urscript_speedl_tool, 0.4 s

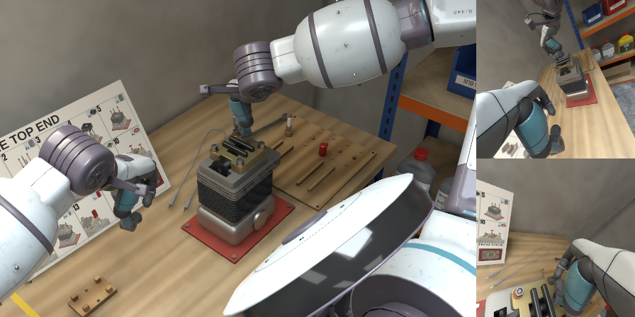R -4 739 973, 0 100 -1, -10 1 100, 0, tips 19 47 132, 28 68 134, 9 56 79. L -194 739 717, -1 100 0, -27 0 -96, 12, tips 24 -35 134, 26 -81 136, 9 -54 93. Base. Camera 1786, -1 65 76, 100 1 0

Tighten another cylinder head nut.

speedl(in_tool([-0.005, 0.002, 0.001, 0.00, 0.00, 0.00]), a=5) # right
rq_move(255) # right
set_thumb([-0.001, 0.004, 0.001]) # right
set_index([-0.001, -0.004, 0.000]) # right
set_middle([0.000, 0.000, 0.000]) # right
speedl(in_tool([0.000, 0.000, 0.000, 0.00, 0.00, 0.00]), a=5) # left
rq_move(229) # left
set_thumb([0.000, 0.000, 0.000]) # left
set_index([0.000, 0.000, 0.000]) # left
set_middle([0.000, 0.000, 0.000]) # left
set_base([0.000, 0.000, 0.000])
